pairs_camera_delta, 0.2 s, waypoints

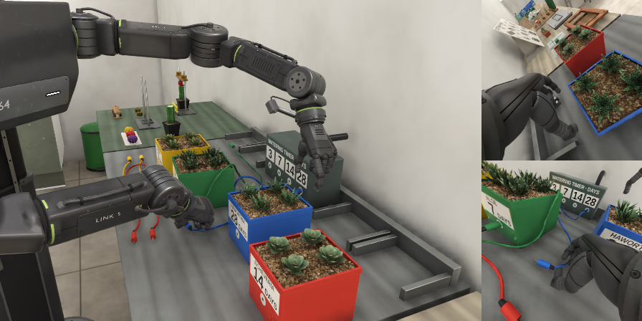R -110 142 835, -25 67 70, 85 -19 49, 10, tips 14 23 90, 15 56 91, 5 36 62, -8 33 55, -18 32 50. L 141 38 791, -13 89 44, -37 -46 81, 45, tips 12 0 101, 12 -79 102, 5 -37 63, -8 -34 56, -18 -33 51. Base. Camera 1300, 1 -92 -38

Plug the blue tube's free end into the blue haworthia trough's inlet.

R: position x=-5 y=+16 z=+15 rotation rx=+0.0 ry=-1.0 rz=-0.3 grip=+1 thumb thumb_x=+0 thumb_y=+0 thumb_z=+0 index index_x=-1 index_y=+0 index_z=+0 middle middle_x=+0 middle_y=+0 middle_z=+0 ring ring_x=+0 ring_y=+0 ring_z=+0 little little_x=+0 little_y=+0 little_z=-1 | L: position x=+0 y=+0 z=+0 grip=-1 thumb thumb_x=-1 thumb_y=+0 thumb_z=-1 index index_x=+0 index_y=+0 index_z=+0 middle middle_x=+0 middle_y=+1 middle_z=+0 ring ring_x=+0 ring_y=+1 ring_z=-1 little little_x=+0 little_y=+0 little_z=+0 | base forward=+0 left=+0 turn_left=+0.0
